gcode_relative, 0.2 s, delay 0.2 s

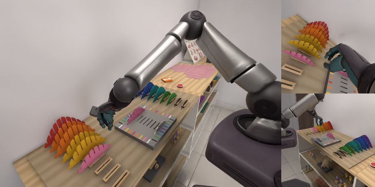R 468 354 131, 5 1 -100, 98 21 5, 13, tips 15 33 124, 24 61 126, 6 61 125, -10 40 66, -22 39 59. Base. Camera 14 503 524, 71 -52 -48, -61 -79 -5

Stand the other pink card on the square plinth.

G91 G1 X-7.5 Y21.2 Z-18.0 A0.3 B-0.3 C0.6 S13.2
